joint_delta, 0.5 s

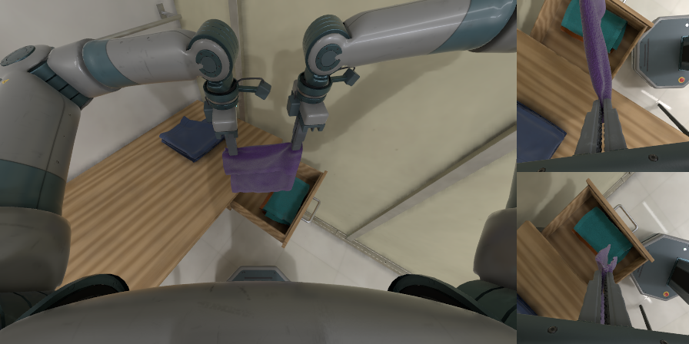R joints 113 33 -103 123 101 -78 -9, 497 -111 1106, 8 1 -100, -99 -11 -8, 5. L joints 93 27 -79 124 95 -100 13, 477 76 1105, 7 1 -100, -99 -10 -7, 5. Torso joints 767. Base. Head 0 54. Camera 128 1 1482, 58 0 -82, 0 -100 0

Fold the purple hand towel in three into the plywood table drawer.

R471557501429501479194499 L528411455461516535740495 T503 B500500500 E500500
